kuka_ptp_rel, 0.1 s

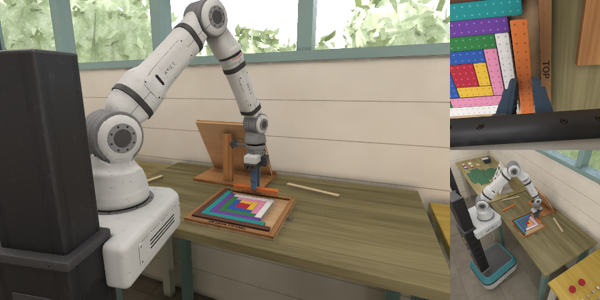R joints 34 41 111 0 28 -112, 471 -278 61, 0 0 -100, 98 -21 0, 19. Torso joints 565. Base. Camera -539 -412 440, 94 23 -24, 23 -97 -2

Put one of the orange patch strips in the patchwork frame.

GRIP(0.5)
